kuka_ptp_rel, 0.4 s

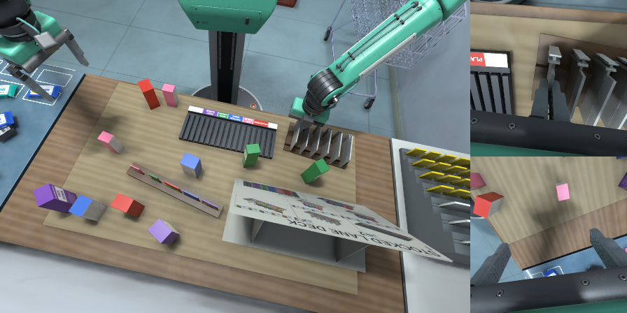R joints 113 65 -93 108 -75 103 -23, 515 -365 298, -1 0 -100, 92 -38 -1, 110. L joints -51 138 29 122 101 -49 44, 476 273 78, 0 0 -100, 28 96 0, 3. Torso joints 638. Base. Camera 876 19 728, -39 5 -92, -3 100 7

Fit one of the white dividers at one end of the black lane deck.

R: PTP_REL {A1 -0.12, A2 -0.04, A3 -0.07, A4 -0.13, A5 -0.08, A6 -0.10, A7 -0.12}
L: PTP_REL {A1 -0.72, A2 1.07, A3 5.33, A4 0.71, A5 1.26, A6 -3.36, A7 3.65}
L: GRIP(0.3)
